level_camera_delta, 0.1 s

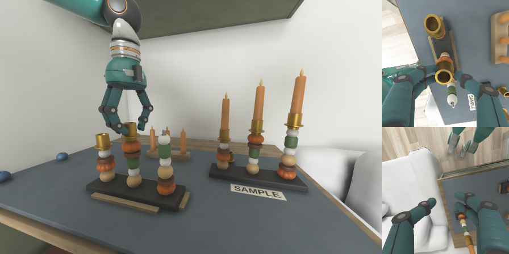R 254 -47 56, 1 100 0, -91 1 42, 34, tips 0 -26 146, 12 25 147, -12 25 147. L -144 57 303, -2 100 -1, 53 1 85, 33, tips 0 26 146, 12 -24 146, -12 -24 147. Base. Head 46 11. Camera 247, 0 19 98, 100 0 0

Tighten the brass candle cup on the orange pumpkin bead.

R500500500500500500499t500501500i500500500m500500500 L499500501500446500501t500500500i500500500m500500500
